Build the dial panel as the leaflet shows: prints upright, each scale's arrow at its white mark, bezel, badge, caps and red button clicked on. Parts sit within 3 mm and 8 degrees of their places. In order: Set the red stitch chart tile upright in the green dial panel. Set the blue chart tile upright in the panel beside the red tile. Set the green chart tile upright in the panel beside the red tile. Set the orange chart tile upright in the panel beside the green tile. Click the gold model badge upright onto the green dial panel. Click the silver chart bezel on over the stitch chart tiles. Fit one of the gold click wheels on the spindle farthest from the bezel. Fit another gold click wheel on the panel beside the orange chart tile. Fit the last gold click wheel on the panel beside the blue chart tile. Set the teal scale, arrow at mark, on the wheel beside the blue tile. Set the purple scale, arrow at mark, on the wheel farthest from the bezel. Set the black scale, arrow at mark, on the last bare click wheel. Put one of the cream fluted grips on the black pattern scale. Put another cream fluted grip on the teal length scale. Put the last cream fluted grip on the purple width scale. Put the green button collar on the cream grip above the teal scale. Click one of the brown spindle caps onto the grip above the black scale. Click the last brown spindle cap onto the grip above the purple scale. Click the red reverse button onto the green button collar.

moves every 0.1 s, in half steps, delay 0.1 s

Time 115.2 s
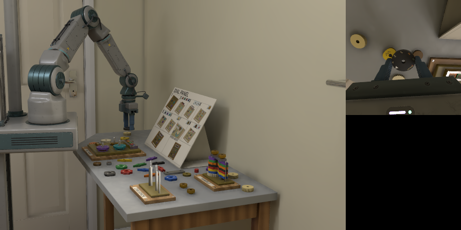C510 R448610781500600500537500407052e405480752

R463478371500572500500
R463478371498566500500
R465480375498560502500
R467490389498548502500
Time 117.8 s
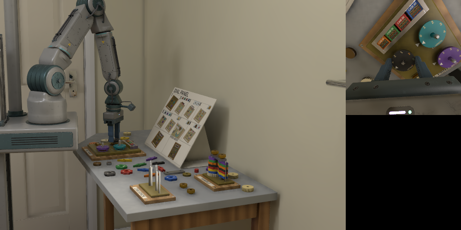C510 R438616742500600500471500404052e417472736

hold
hold
R500502500498500500511
hold
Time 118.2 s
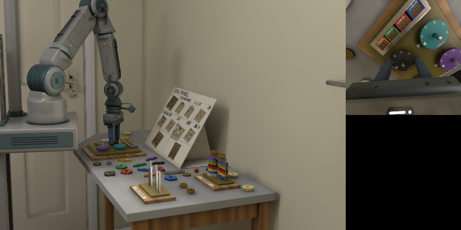C510 R438617742500600501472501404052e418472736

hold
hold
R500498498
hold
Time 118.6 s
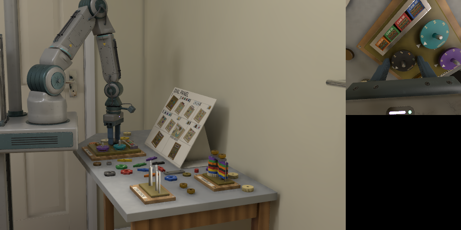C510 R438617742500600500472500404063e417473737

hold
hold
R502478498
R507454491
R529434469502498500500
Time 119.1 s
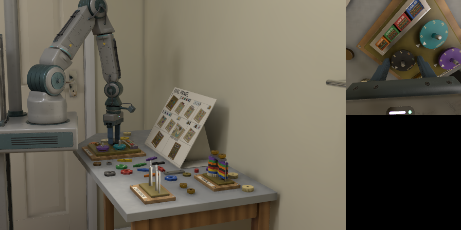C510 R438614741500600500472500404063e413470736

R554430440500496500500e471460455
R578440416500494498500e499470448
R585458407500494498497
R589476401500494498500
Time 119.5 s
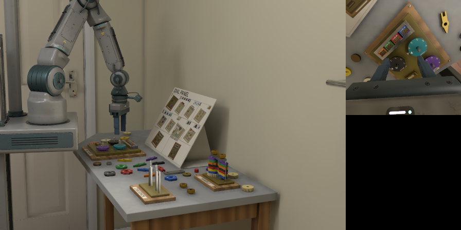C510 R449601729501600500475501403063e412463726

R592486398498494498500
R592490398498492498500
R593490400498492496500
R592492398500492496500
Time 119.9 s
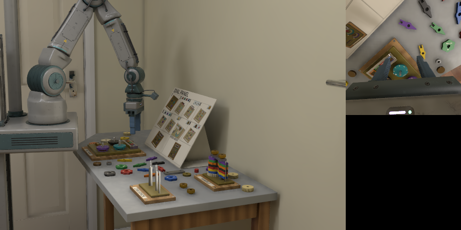C510 R468598709502600500479500402060e424464716

R590492399500492496497
R592492398500490498500e560524460
R593492400498490498497
R593492400498490496500
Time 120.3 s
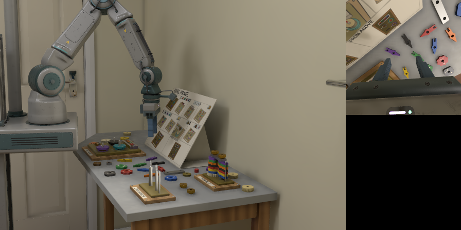C510 R486597689504600500486501401056e436469708

R595492400500490496500
R597492404500490496500
R604494411500492496500
R611490429500492496500
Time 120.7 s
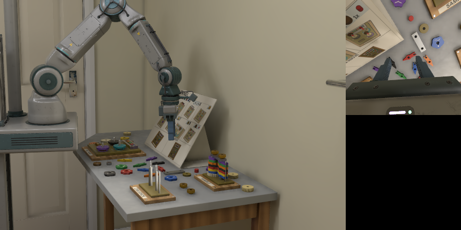C510 R506595669506600500493500400056e448476698

R621486440500492496500
R626480451500490496500
R628482455500492496500e559576466
R626498457500492496500e563592462
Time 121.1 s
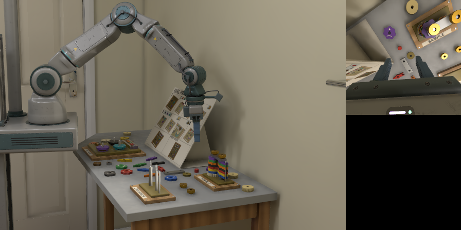C510 R530592657507600500499500400056e460489690

R621524460500492496500
R599566468500494496500
R572596477500494496500
R541608490
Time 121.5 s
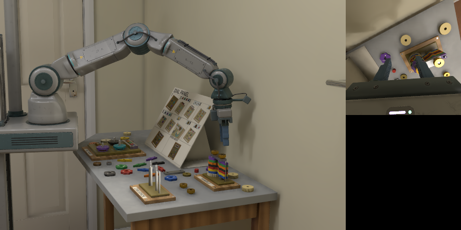C510 R551599650509600500503500400056e472512680

R522596496502496496500
R508570499
R504544502500498498500
R502520502
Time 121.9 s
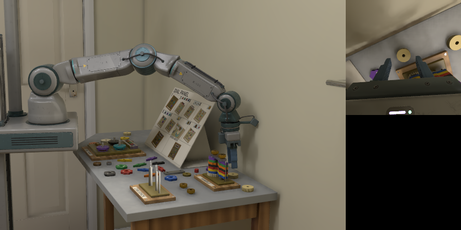C510 R556616649510599501506501400056e474524677

hold
hold
hold
hold
hold
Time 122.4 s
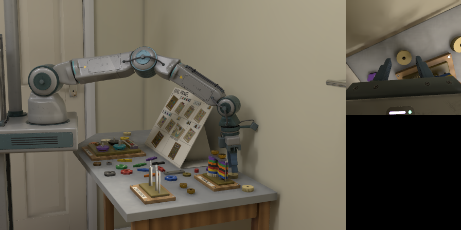C510 R556618649510599501506500400056e475524677

R500508498
R500518496
R500526496500502500500
R500526498
R500520500
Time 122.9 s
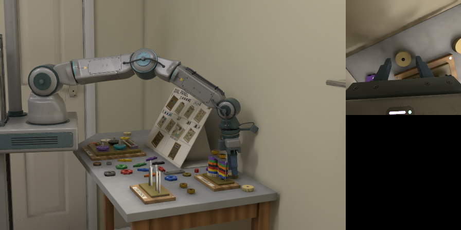C510 R556622648510599501505500400056e475527677

R500514500
R500508500
hold
hold
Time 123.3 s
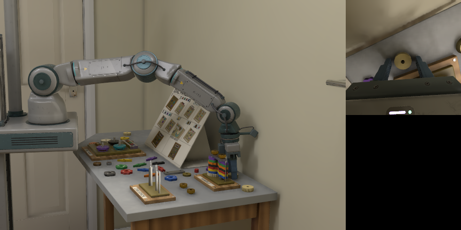C510 R556624648510599501505500400056e475529676

R500500500500500500460
R500500500500500500460
R500500500500500500460
hold
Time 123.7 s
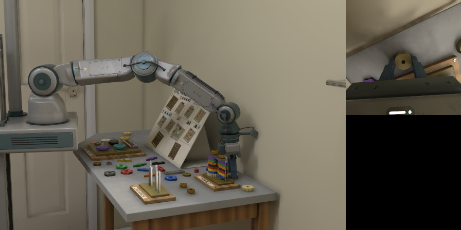C510 R556624648510599500505500400038e475529676

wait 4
R500500502
hold
hold
hold
R500478500
R498452500
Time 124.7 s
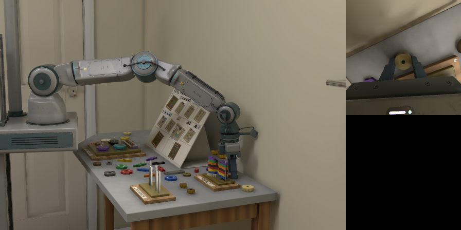C510 R556624649510599501505500400038e475528677

R492410503e487432515
R482386506e480412524
R465374514e469390533
R442386524e456380541
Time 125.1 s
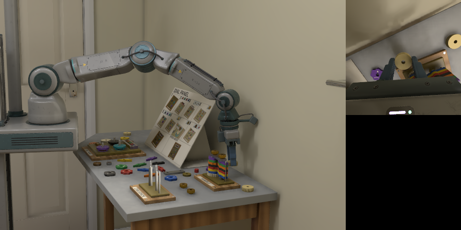C510 R554606649511599501505500400038e471511681

R415414535e444376548
R394446543e434382549
R380478548e432396545
R375500553e434412541
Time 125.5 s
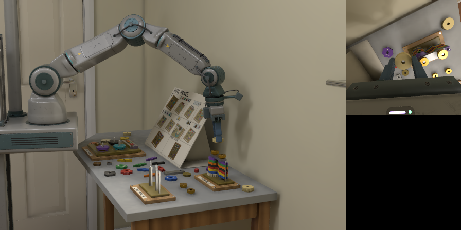C510 R536591656511599500505500400038e459487690

R375512557e435426537
R378518562e439438532
R384520570e443448530
R391522577e447456531
